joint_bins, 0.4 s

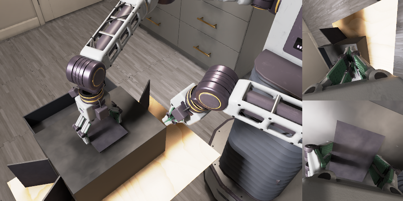R joints 103 37 -118 64 108 -77 -69, 714 -328 824, 0 0 -100, -100 -1 0, 105. L joints 87 14 -84 86 -84 66 -108, 559 -171 898, 2 -50 -87, -4 87 -50, 0. Torso joints 208. Camera 913 151 1489, -44 -51 -74, -76 66 -1

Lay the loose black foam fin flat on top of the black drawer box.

127 128 128 128 128 129 128 234 128 126 128 127 128 128 128 0 128
